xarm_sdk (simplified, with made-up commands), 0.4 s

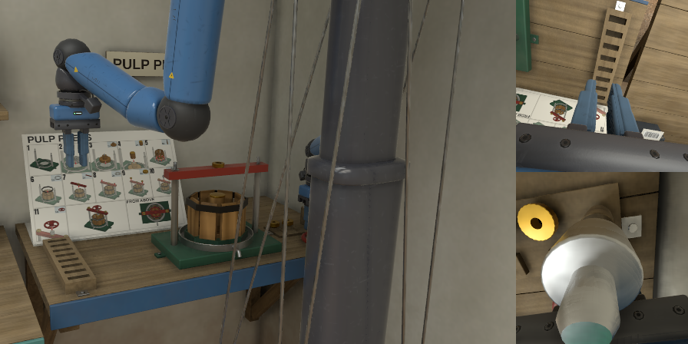R 375 -314 760, -1 0 -100, 0 -100 0, 28. L 388 358 1002, 0 0 -100, 0 100 0, 18. Base. Camera -803 650 1270, 82 -53 -23, -53 -85 5
right.set_servo_cartesian([375.2, -314.1, 760.0, 180.0, 0.3, 0.0])
right.set_gripper_position(258)
left.set_servo_cartesian([387.6, 357.5, 1002.2, -179.7, -0.1, -179.9])
left.set_gripper_position(160)
base.move(0.0, 0.0, 0.0)

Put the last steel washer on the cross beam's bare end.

right.set_servo_cartesian([375.5, -314.1, 758.8, 179.9, 0.2, 0.1])
right.set_gripper_position(4)
left.set_servo_cartesian([387.7, 357.5, 1002.4, -179.7, -0.2, -179.9])
